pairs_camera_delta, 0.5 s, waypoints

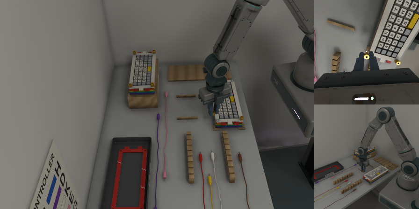R 221 27 1267, 7 73 68, 93 -29 21, 14. Base. Camera 980, -7 -73 -68

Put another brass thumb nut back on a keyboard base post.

position x=+12 y=+4 z=-5 rotation rx=-4.3 ry=-42.9 rz=-40.0 grip=-14 | base forward=+0 left=+0 turn_left=+0.0
